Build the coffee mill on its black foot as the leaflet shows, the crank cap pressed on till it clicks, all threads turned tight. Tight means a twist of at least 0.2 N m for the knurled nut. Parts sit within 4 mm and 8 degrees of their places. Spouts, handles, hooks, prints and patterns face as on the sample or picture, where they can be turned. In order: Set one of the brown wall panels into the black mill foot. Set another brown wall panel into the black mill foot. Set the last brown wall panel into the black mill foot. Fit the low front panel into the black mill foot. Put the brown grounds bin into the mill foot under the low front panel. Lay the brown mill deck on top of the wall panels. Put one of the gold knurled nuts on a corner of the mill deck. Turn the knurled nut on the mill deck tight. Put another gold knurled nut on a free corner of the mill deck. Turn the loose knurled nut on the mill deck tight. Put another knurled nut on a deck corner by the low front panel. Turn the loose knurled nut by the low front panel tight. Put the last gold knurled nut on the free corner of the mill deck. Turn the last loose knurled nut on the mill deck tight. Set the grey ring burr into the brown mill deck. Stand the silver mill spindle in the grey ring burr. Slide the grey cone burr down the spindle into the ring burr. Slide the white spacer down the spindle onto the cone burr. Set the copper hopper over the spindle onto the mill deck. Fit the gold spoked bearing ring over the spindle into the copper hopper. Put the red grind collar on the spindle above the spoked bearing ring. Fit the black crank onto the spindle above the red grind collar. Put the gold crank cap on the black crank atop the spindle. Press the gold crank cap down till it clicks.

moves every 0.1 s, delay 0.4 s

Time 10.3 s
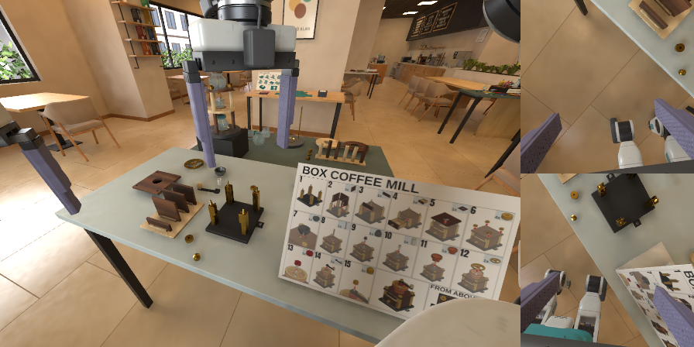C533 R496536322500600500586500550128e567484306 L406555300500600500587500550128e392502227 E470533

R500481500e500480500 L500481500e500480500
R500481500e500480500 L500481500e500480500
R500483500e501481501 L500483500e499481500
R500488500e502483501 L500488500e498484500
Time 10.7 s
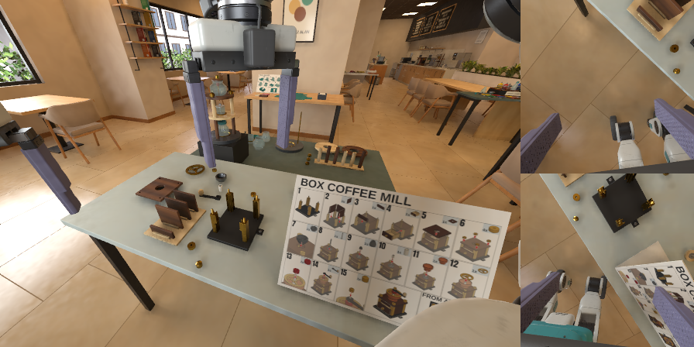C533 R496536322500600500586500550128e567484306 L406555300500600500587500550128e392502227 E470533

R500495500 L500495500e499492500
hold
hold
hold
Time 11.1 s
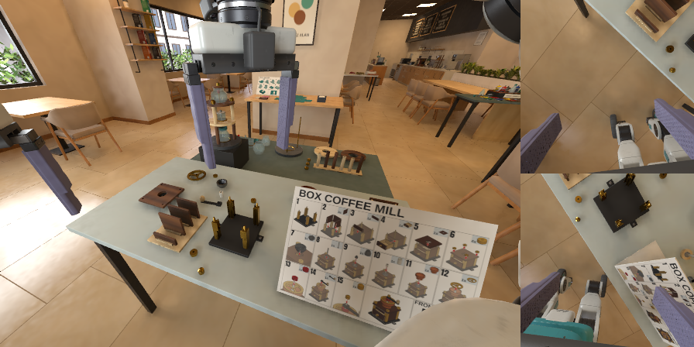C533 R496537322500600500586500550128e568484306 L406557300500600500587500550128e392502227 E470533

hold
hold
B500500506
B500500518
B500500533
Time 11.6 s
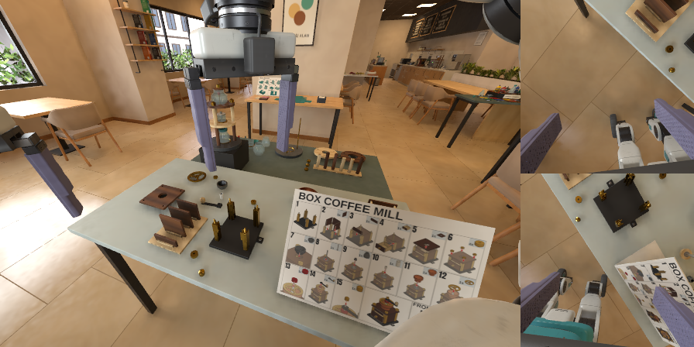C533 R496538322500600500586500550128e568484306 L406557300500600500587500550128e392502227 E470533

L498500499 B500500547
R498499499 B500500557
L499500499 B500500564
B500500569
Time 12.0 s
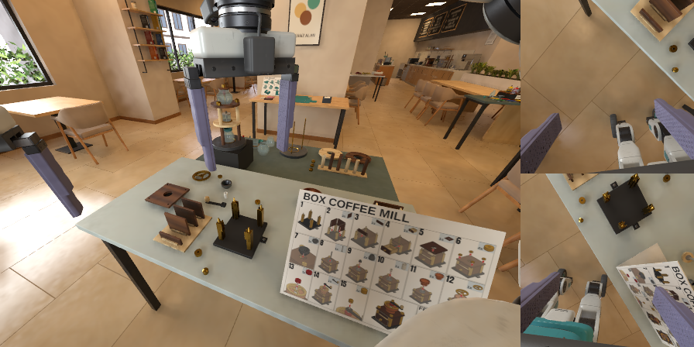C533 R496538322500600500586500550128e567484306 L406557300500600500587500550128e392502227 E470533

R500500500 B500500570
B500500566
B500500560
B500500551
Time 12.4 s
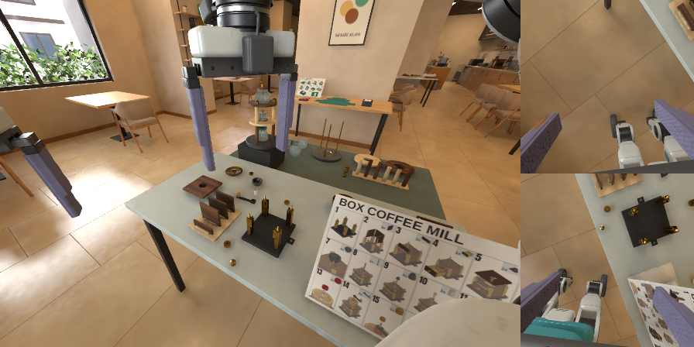C533 R495537322500600500586500550128e567484306 L405557299500600500587500550128e392502227 E470533

B500500539
R501500500 B500500525
L501499501 B500500511
R502500501 L502499501 B505500501
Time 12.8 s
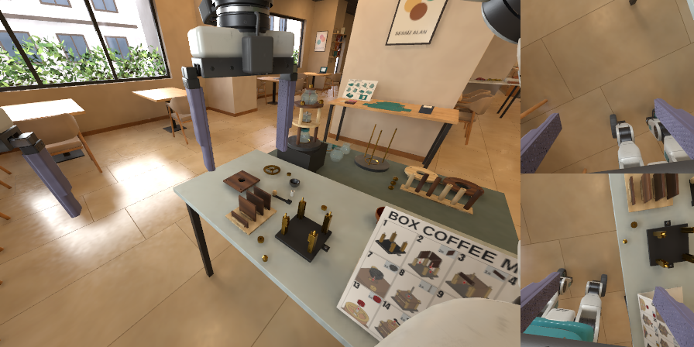C533 R495537322500600500586500550128e567484306 L406557299500600500587500550128e392502227 E470533

L502500501 B515500499
B527500500
B538500500
B547500500
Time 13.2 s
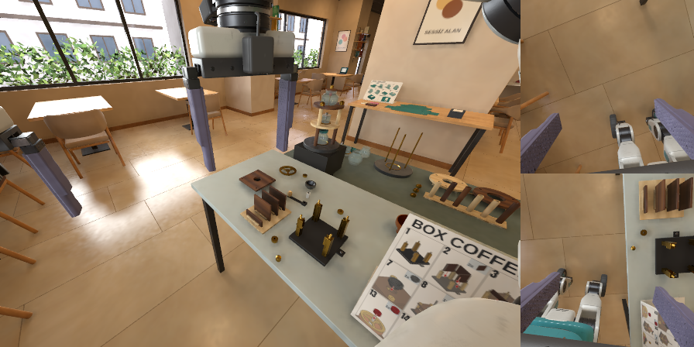C533 R496537322500600500586500550128e567484306 L406557300500600500587500550128e392502227 E470533

B554500500
B559500500
B562500500
B564500501
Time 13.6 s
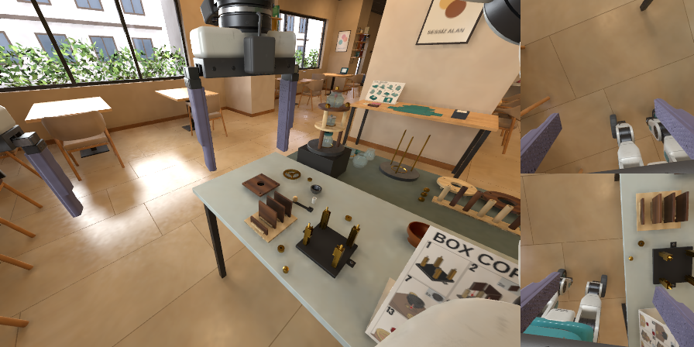C533 R496537322500600500586500550128e568484306 L406557300500600500587500550128e392502227 E470533

B563500501
B560500500
B555500500
B549500500
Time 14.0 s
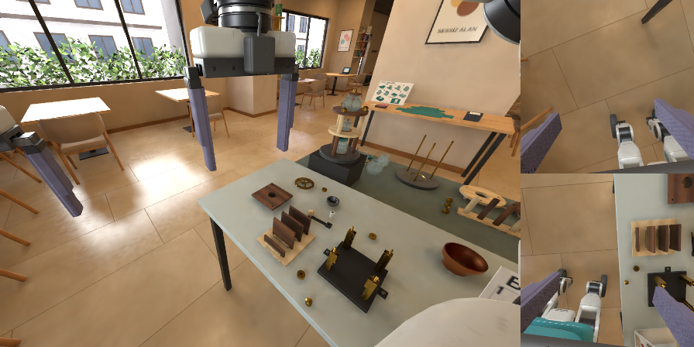C533 R496537322500600500586500550128e568484306 L406557300500600500587500550128e392502227 E470533

B541500500
B531500500
B520500500
B508500500
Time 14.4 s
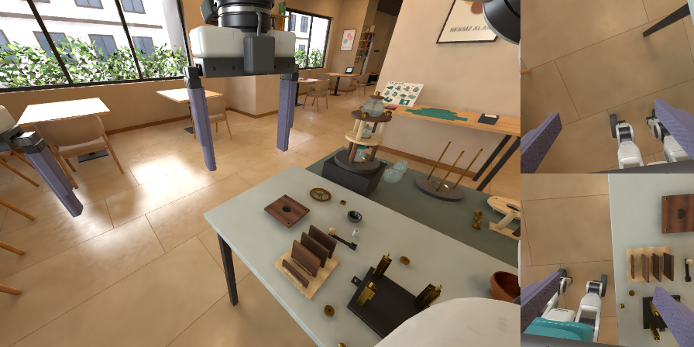C533 R496537322500600500586500550128e568484306 L406557300500600500587500550128e392502227 E470533

B501500497
B499500491
B500500483
B500500475
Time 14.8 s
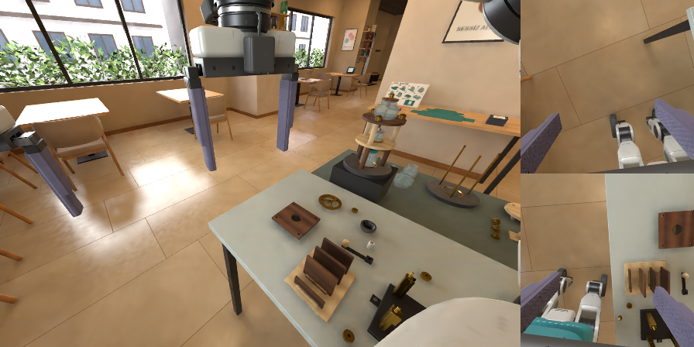C533 R496538322500600500586500550128e568484305 L406557300500600500587500550128e392502227 E470533

R501500501 B500500468
B501500461
L501500500 B501500455
B500500449
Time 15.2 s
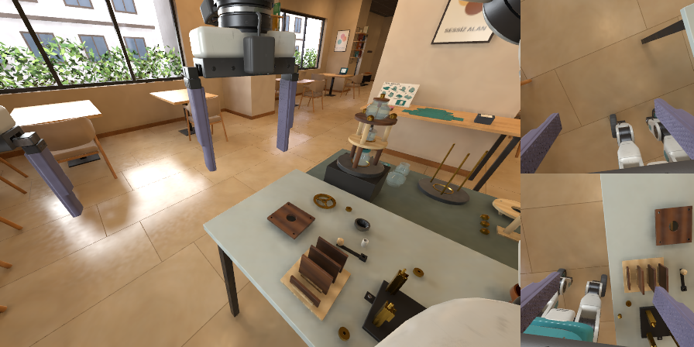C533 R496537322500600500586500550128e568484306 L406557300500600500587500550128e392502227 E470533

L501500501 B500500443
B500500438
R501500500 B500500433
B500500429
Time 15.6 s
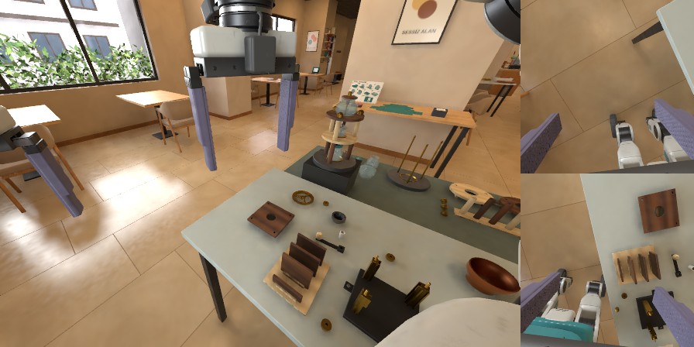C533 R496537322500600500586500550128e568484306 L406557300500600500587500550128e392502227 E470533

B500500426
B500500423
B500500421
B500500420
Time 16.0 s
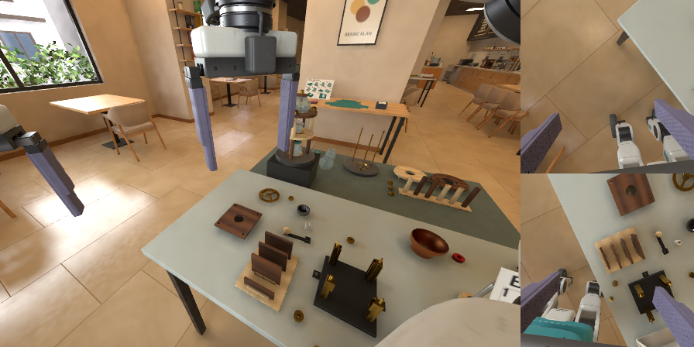C533 R496537322500600500586500550128e568484306 L406557300500600500587500550128e392502227 E470533

B500500419
B500500419
B500500420
B500500422
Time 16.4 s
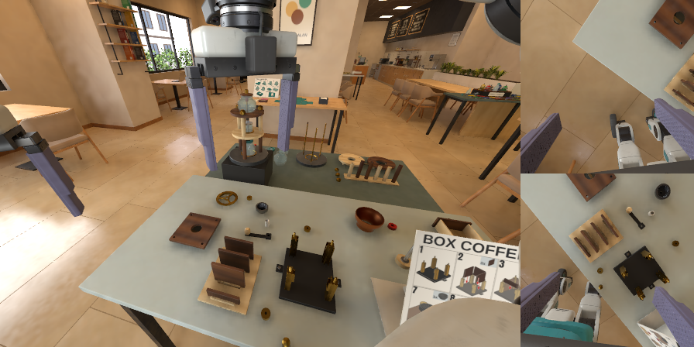C533 R496537322500600500586500550128e568484306 L406557300500600500587500550128e392502227 E470533

B500500424
L500500500 B500500427
B500500431
B500500435
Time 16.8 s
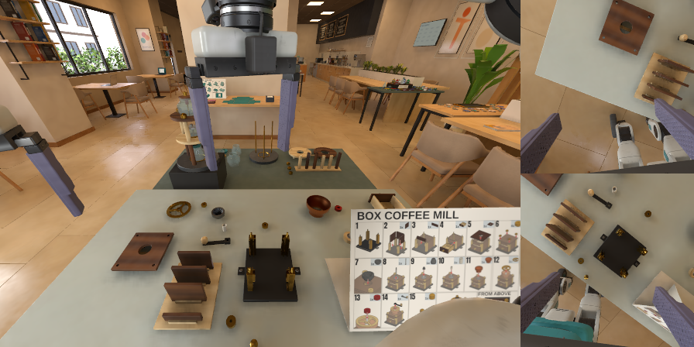C533 R496537322500600500586500550128e568484306 L406557300500600500587500550128e392502227 E470533

B500500439
B500500445
B500500451
B500500458
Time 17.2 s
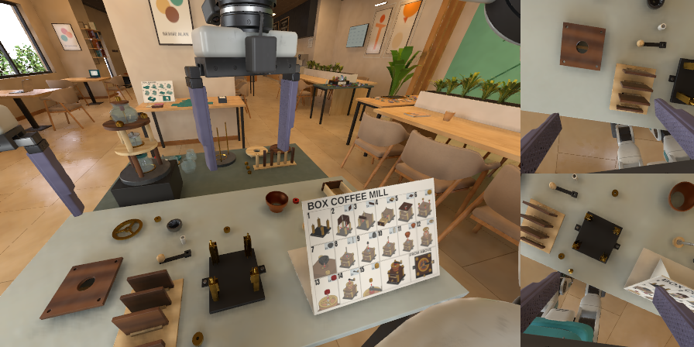C533 R496537322500600500586500550128e568484306 L406557300500600500587500550128e392502227 E470533

L499500499 B500500464
R499500500 B500500471
B500500478
B500500486
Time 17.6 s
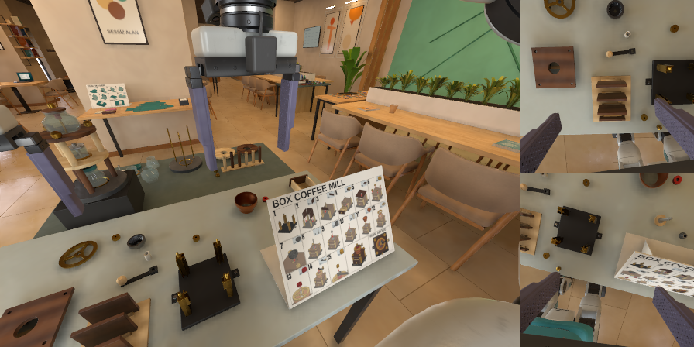C533 R496537322500600500586500550128e568484306 L406557300500600500587500550128e392502227 E470533

R499500499 L499500499 B500500493
hold
hold
hold
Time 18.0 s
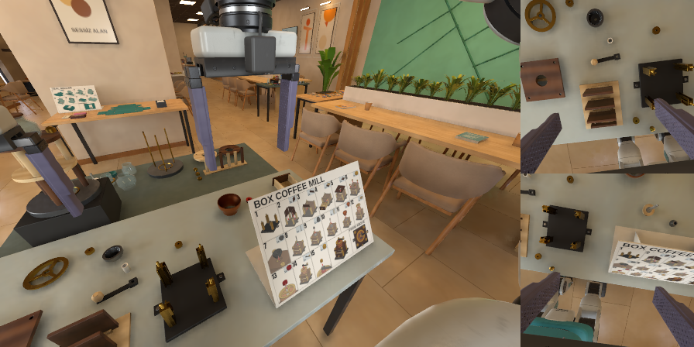C533 R496537322500600500586500550128e568484306 L406557300500600500587500550128e392502227 E470533

hold
E504503
E524517
E555539
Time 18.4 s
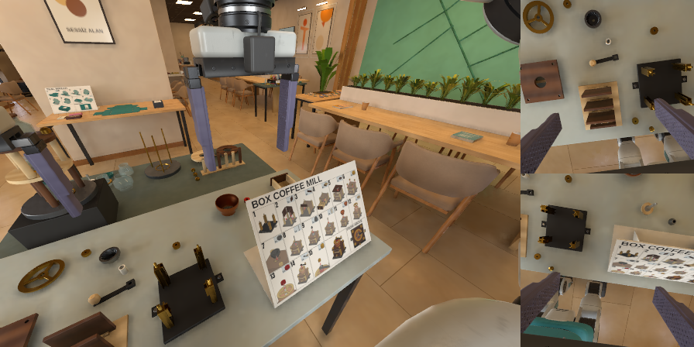C533 R496537322500600500586500550128e568484306 L406557300500600500587500550128e392502227 E470533

E584560
E597570
E590565
E563545
hold
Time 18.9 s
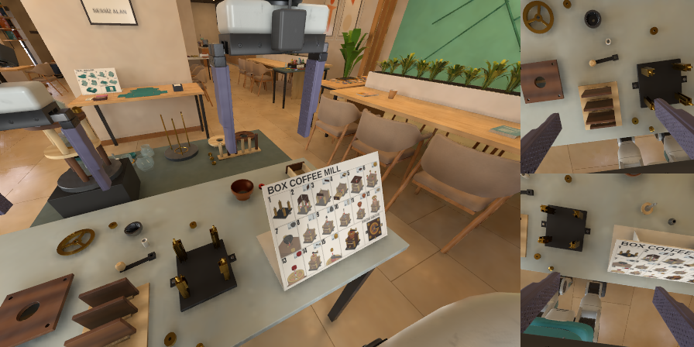C541 R514534322500600500594500533128e581481293 L421554317500600500594500533128e394499249 E481541

hold
hold
hold
hold
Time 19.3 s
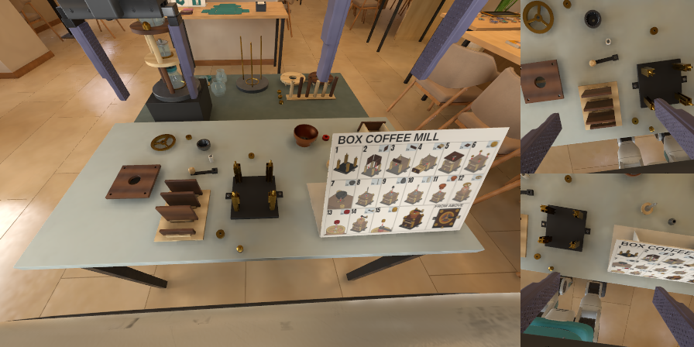C554 R542530316500600500600500502128e597477267 L453550341500600500600500502128e405495284 E499554

hold
R512504506502500500500 L498514498500489500460
R525508513503500500500 L495529496500477500460
R534511518504500500500 L493539495500469500460
R539512520505500500500e522513492 L492544494500465500500
R541513521506500500500e522514491 L492547493500463500500e488509497
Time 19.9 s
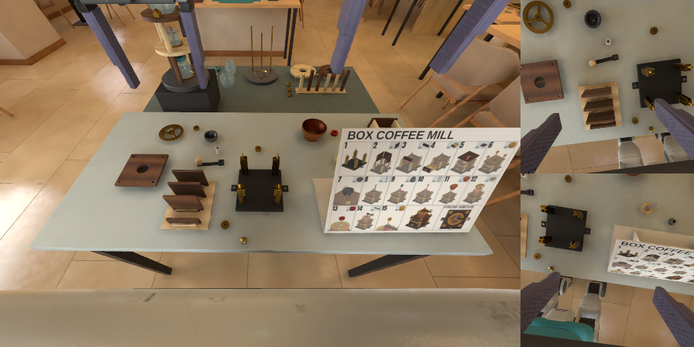C554 R544530316500600500600500500128e599478266 L454550341500600500600500502128e405495285 E500554

R541512521506500500500e522515492 L492546493500463500460e490509498
R542513521506500500500e520516493 L492545493500463500460e491510499
R542513521506500499500e520521496 L492546494500462500460e492511500
R541513521506500499500e519524498 L492546494500462500460e494511502
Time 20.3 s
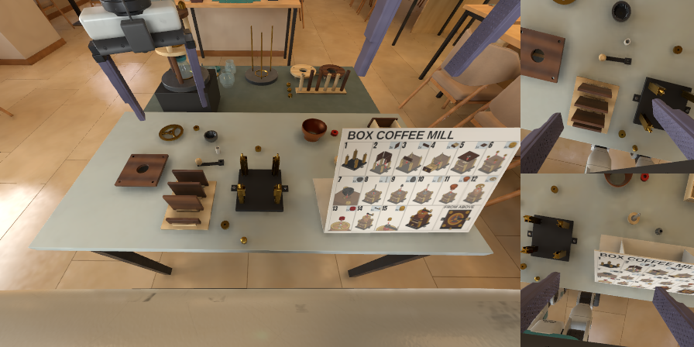C554 R560535324500600507600500500128e609484263 L451568339500600500587500550101e399500284 E500554

R541512521506501499500 L492545494500464500460e494513502
R541512521506501500500 L494540494500468499476e492518502
R540512520505500500500 L495532495501473500500e492520502
R535511518505500499500 L497518497500485500500e496511501
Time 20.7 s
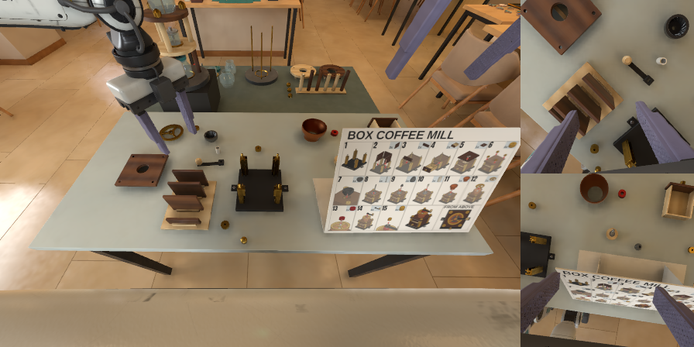C554 R578541334500599516600500501128e618493261 L447589336499600500545500589057e396505285 E500554

R528509515504500499500e508516500 L499505500500495500500
R516505508e505512502
Re502505500
R500499500
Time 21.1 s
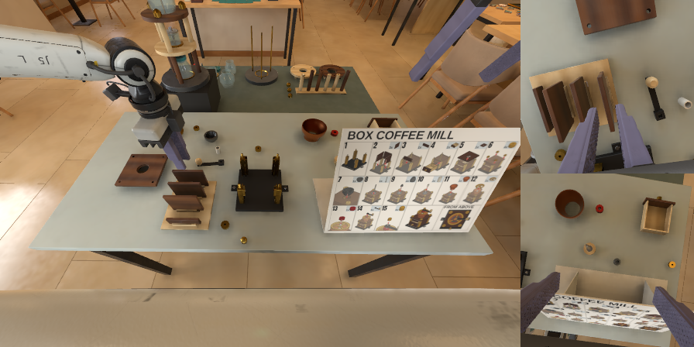C554 R596546343499597524600501500128e623500259 L445605333500600500502500600024e393512286 E500554

hold
L500502500
R500500500501500500500 L501513500500501500500
L501524499500502499500
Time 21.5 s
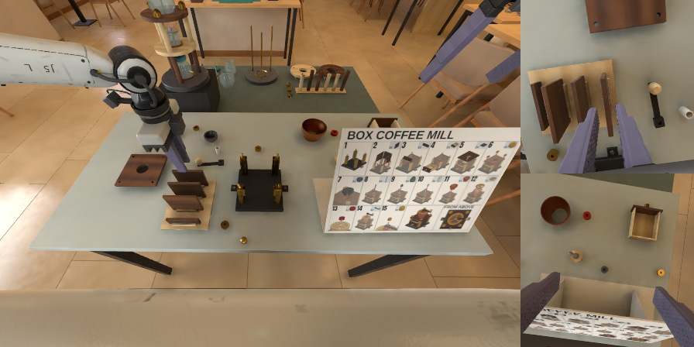C554 R602548346500597526600500500128e624503259 L445606334500600500500500600024e394511286 E500554

L500527499
L499523500
L500513500e500511503
L500504500
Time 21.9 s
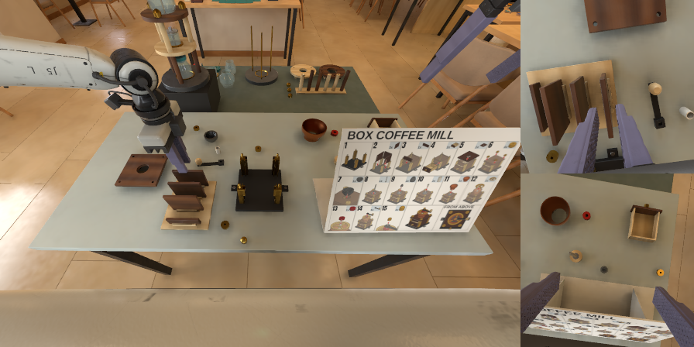C554 R602548346500596527600500500128e625503259 L445610334500600500502500600024e394514287 E500554

hold
L500500500500500500476
hold
hold
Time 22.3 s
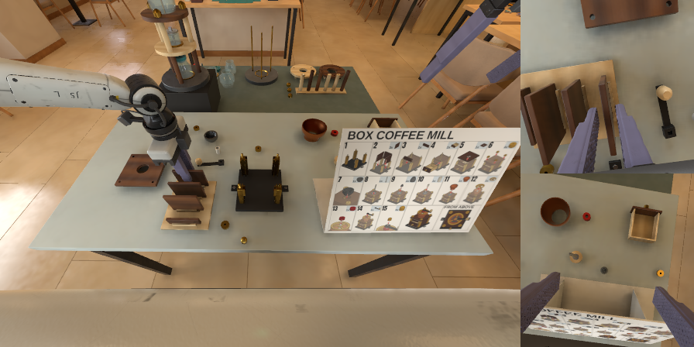C554 R602548346500596527600500500128e625503259 L445618333500600500502500600024e394518288 E500554

hold
hold
hold
L501489500
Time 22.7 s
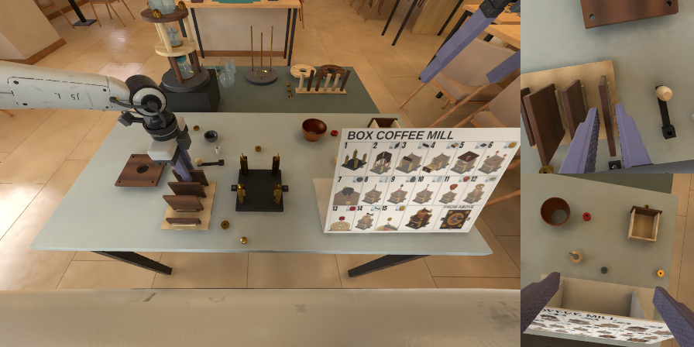C554 R602548346500596527600500500128e625503259 L445618333500600500502500600007e394518288 E500554

L501476500
L503464500
L508456502
L517454504
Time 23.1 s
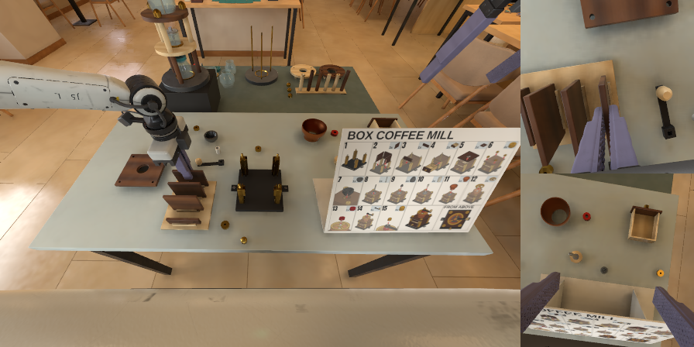C554 R602548346500596527600500500128e625503259 L445616333500600500502500600007e394518288 E500554

R500500500 L526456505e519477505
L531458507
L534460507
L536463508500499500500
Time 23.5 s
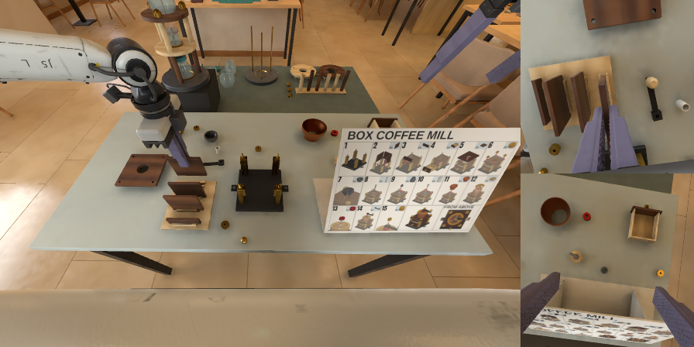C554 R602548346500596527600500500128e625503259 L449598334501600500502500600007e395511286 E500554

L539468509
L544481510
L549493510
L551502510
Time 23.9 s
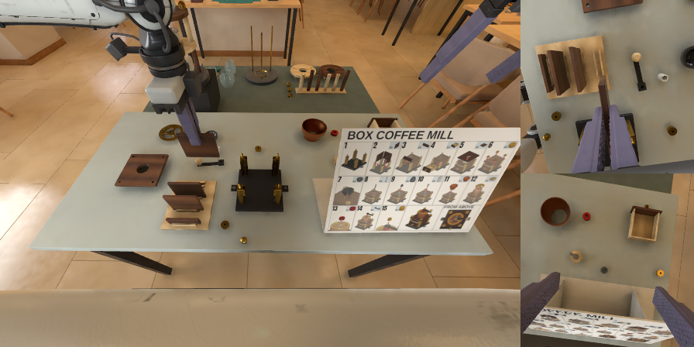C554 R602548346500596527600500500128e625503259 L464580337500600500502500600007e407502290 E500554

L550509511e547506512
L543521510
L533532508
L518537505
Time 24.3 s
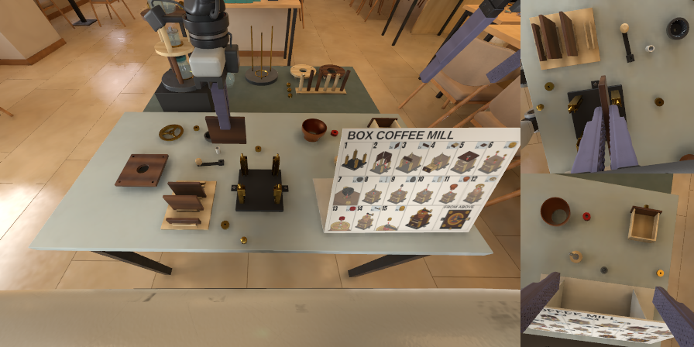C554 R602548346500596527600500500128e625503259 L485575342500600499501501600007e426501297 E500554

L505535502
L500521500
hold
L499500500
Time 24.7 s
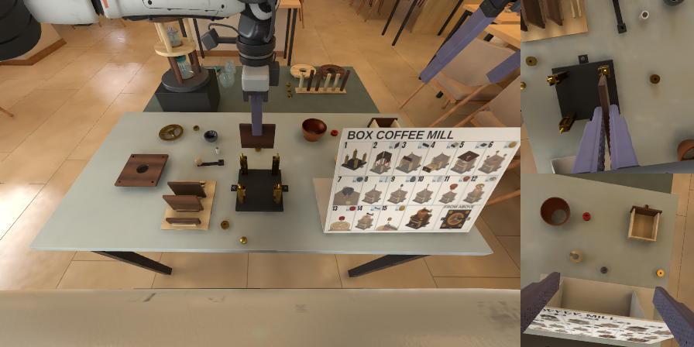C554 R602548346500596527600500500128e625503259 L500587345500600499501501600007e440508301 E500554

L499500500
hold
hold
L500504500
L500508501500499501500
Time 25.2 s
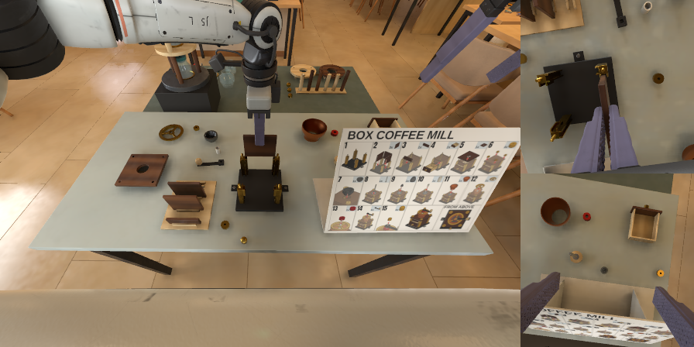C554 R602548346500596527600500500128e625503259 L500593345500600500501500600007e440511302 E500554

L500510501
L501508500
hold
L500502500
hold
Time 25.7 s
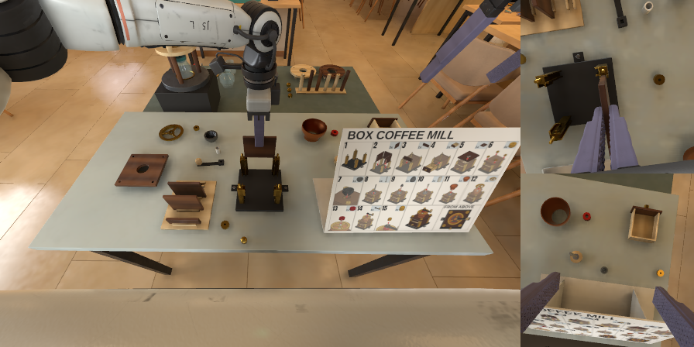C554 R602548346500596527600500500128e625503259 L500595345499600500501500600007e441512302 E500554

hold
L500512500
L500526500
L500535500
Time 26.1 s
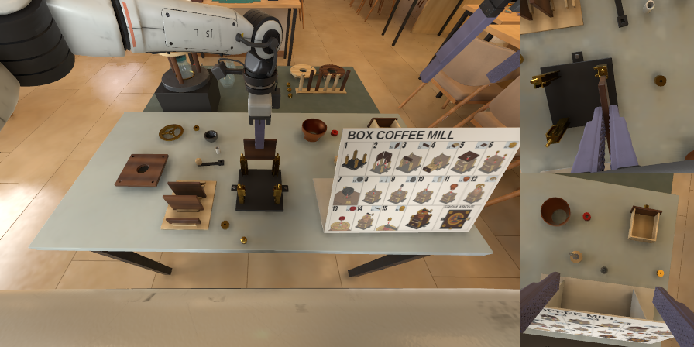C554 R602548346500596527600500500128e625503259 L500597345499600500500500600007e441513302 E500554

L500536500
L500529500
L500520500500500500517
L500511500
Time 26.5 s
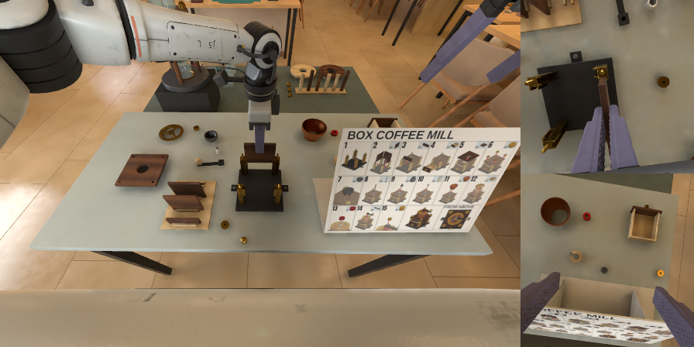C554 R602548346500596527600500500128e625503259 L500605345499600500500500600007e441518304 E500554

hold
L500500500
hold
hold
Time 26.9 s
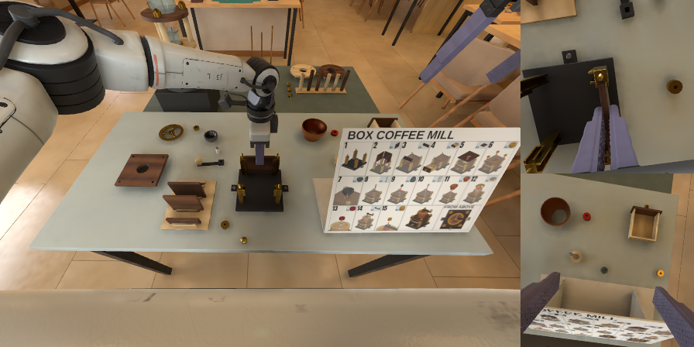C554 R602548346500596527600500500128e625503259 L500616345499600500500500600007e443524304 E500554

hold
hold
hold
hold
